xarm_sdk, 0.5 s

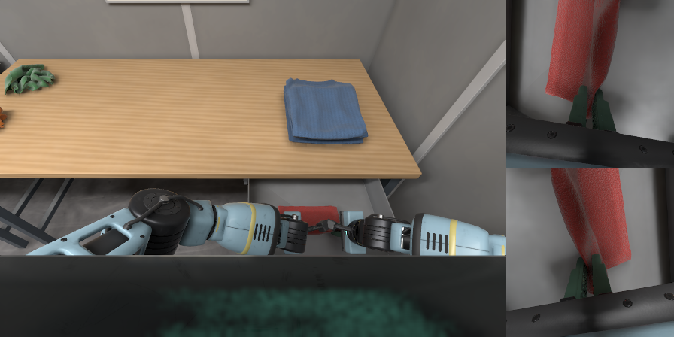R 403 -264 713, 44 16 -88, 89 -2 45, 9. L 402 -128 712, 44 -17 -88, -90 1 -45, 9. Base. Head 0 52. Camera 89 0 1433, 62 0 -79, 0 -100 0
right.set_servo_cartesian([403.5, -264.2, 713.4, 153.1, -8.6, 93.3])
right.set_gripper_position(70)
left.set_servo_cartesian([402.0, -127.8, 712.1, -153.3, -8.4, -94.9])
left.set_gripper_position(71)
base.move(0.0, 0.0, 0.0)
head.move(0.0, 52.0)

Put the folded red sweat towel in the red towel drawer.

right.set_servo_cartesian([373.4, -263.5, 683.6, 165.9, -9.2, 91.3])
right.set_gripper_position(42)
left.set_servo_cartesian([371.3, -127.9, 683.0, -166.2, -9.1, -92.9])
left.set_gripper_position(41)
base.move(-0.1, 0.1, 0.0)
